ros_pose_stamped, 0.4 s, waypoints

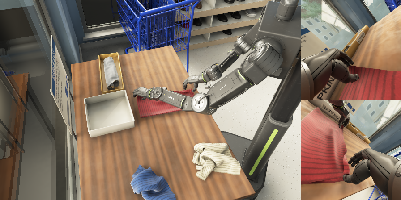R 407 7 823, 17 2 -98, 98 8 17, 34, tips 13 16 104, 18 63 106, 4 63 105, -11 63 102, -23 64 92. L 657 181 823, 40 -8 -91, -90 16 -41, 31, tips 13 -18 105, 18 -61 105, 4 -61 106, -11 -61 102, -23 -62 92. Base. Camera 128 1064 1906, 31 -60 -74, -90 -43 -3
right_pose: {position: {x: 0.4068, y: 0.0070, z: 0.8228}, orientation: {x: 0.674, y: 0.734, z: 0.065, w: 0.058}}
right_gripper: {position: 0.0344}
right_thumb: {thumb_x: 0.0126, thumb_y: 0.0158, thumb_z: 0.1042}
right_index: {index_x: 0.0178, index_y: 0.0631, index_z: 0.1058}
right_middle: {middle_x: 0.0037, middle_y: 0.0625, middle_z: 0.1052}
right_ring: {ring_x: -0.0107, ring_y: 0.0635, ring_z: 0.1021}
right_little: {little_x: -0.0235, little_y: 0.0645, little_z: 0.0916}
left_pose: {position: {x: 0.6572, y: 0.1808, z: 0.8228}, orientation: {x: -0.628, y: 0.750, z: -0.162, w: 0.131}}
left_gripper: {position: 0.0308}
left_thumb: {thumb_x: 0.0126, thumb_y: -0.0176, thumb_z: 0.1046}
left_index: {index_x: 0.0177, index_y: -0.0610, index_z: 0.1051}
left_middle: {middle_x: 0.0035, middle_y: -0.0610, middle_z: 0.1055}
left_ring: {ring_x: -0.0108, ring_y: -0.0610, ring_z: 0.1020}
left_little: {little_x: -0.0234, little_y: -0.0624, little_z: 0.0916}
base: {forward: 0.0000, left: 0.0000, turn_left: 0.000}

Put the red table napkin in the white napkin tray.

right_pose: {position: {x: 0.4227, y: -0.0076, z: 0.8248}, orientation: {x: 0.674, y: 0.734, z: 0.065, w: 0.058}}
right_gripper: {position: 0.0341}
right_index: {index_x: 0.0178, index_y: 0.0638, index_z: 0.1058}
right_middle: {middle_x: 0.0030, middle_y: 0.0618, middle_z: 0.1060}
right_ring: {ring_x: -0.0106, ring_y: 0.0636, ring_z: 0.1020}
right_little: {little_x: -0.0242, little_y: 0.0644, little_z: 0.0920}
left_pose: {position: {x: 0.6703, y: 0.1671, z: 0.8268}, orientation: {x: -0.626, y: 0.752, z: -0.162, w: 0.132}}
left_gripper: {position: 0.0310}
left_thumb: {thumb_x: 0.0125, thumb_y: -0.0171, thumb_z: 0.1048}
left_index: {index_x: 0.0180, index_y: -0.0616, index_z: 0.1060}
left_middle: {middle_x: 0.0032, middle_y: -0.0619, middle_z: 0.1052}
left_ring: {ring_x: -0.0113, ring_y: -0.0606, ring_z: 0.1026}
left_little: {little_x: -0.0237, little_y: -0.0618, little_z: 0.0921}
base: {forward: -0.0001, left: 0.0000, turn_left: 0.000}
